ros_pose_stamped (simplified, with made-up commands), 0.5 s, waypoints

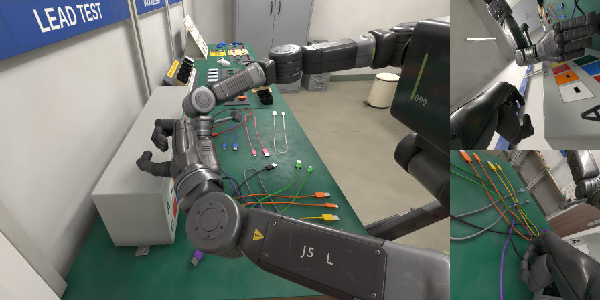R 609 17 4, 17 5 -98, -28 96 0, 0, tips 18 40 107, 19 50 108, 7 44 69, -10 40 62, -21 40 55. L 702 103 202, 90 -42 -6, 39 87 -32, 9, tips 18 -30 107, 18 -64 108, 6 -44 74, -10 -41 66, -21 -39 59. Base. Camera 569 463 431, -2 -83 -56, -100 4 -2
right_pose: {position: {x: 0.6087, y: 0.0167, z: 0.0037}, orientation: {x: -0.142, y: 0.986, z: 0.014, w: 0.087}}
right_gripper: {position: 0.0000}
right_thumb: {thumb_x: 0.0183, thumb_y: 0.0395, thumb_z: 0.1069}
right_index: {index_x: 0.0193, index_y: 0.0502, index_z: 0.1077}
right_middle: {middle_x: 0.0066, middle_y: 0.0439, middle_z: 0.0693}
right_ring: {ring_x: -0.0102, ring_y: 0.0401, ring_z: 0.0616}
right_little: {little_x: -0.0209, little_y: 0.0398, little_z: 0.0555}
left_pose: {position: {x: 0.7017, y: 0.1027, z: 0.2021}, orientation: {x: 0.041, y: 0.726, z: -0.256, w: 0.637}}
left_gripper: {position: 0.0095}
left_thumb: {thumb_x: 0.0177, thumb_y: -0.0295, thumb_z: 0.1065}
left_index: {index_x: 0.0176, index_y: -0.0644, index_z: 0.1077}
left_middle: {middle_x: 0.0060, middle_y: -0.0437, middle_z: 0.0740}
left_ring: {ring_x: -0.0096, ring_y: -0.0405, ring_z: 0.0657}
left_little: {little_x: -0.0215, little_y: -0.0389, little_z: 0.0592}
base: {forward: 0.0000, left: 0.0000, turn_left: 0.000}

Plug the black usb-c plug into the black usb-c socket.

right_pose: {position: {x: 0.6107, y: 0.0166, z: 0.0037}, orientation: {x: -0.143, y: 0.986, z: 0.014, w: 0.087}}
right_thumb: {thumb_x: 0.0180, thumb_y: 0.0442, thumb_z: 0.1043}
right_index: {index_x: 0.0201, index_y: 0.0461, index_z: 0.1053}
right_middle: {middle_x: 0.0066, middle_y: 0.0439, middle_z: 0.0663}
right_ring: {ring_x: -0.0100, ring_y: 0.0421, ring_z: 0.0577}
right_little: {little_x: -0.0211, little_y: 0.0410, little_z: 0.0528}
left_pose: {position: {x: 0.7019, y: 0.1029, z: 0.2020}, orientation: {x: 0.039, y: 0.726, z: -0.254, w: 0.638}}
left_gripper: {position: 0.0093}
left_thumb: {thumb_x: 0.0177, thumb_y: -0.0302, thumb_z: 0.1061}
left_index: {index_x: 0.0175, index_y: -0.0635, index_z: 0.1072}
left_middle: {middle_x: 0.0057, middle_y: -0.0440, middle_z: 0.0742}
left_ring: {ring_x: -0.0097, ring_y: -0.0406, ring_z: 0.0652}
left_little: {little_x: -0.0213, little_y: -0.0388, little_z: 0.0591}
base: {forward: 0.0003, left: 0.0001, turn_left: 0.001}
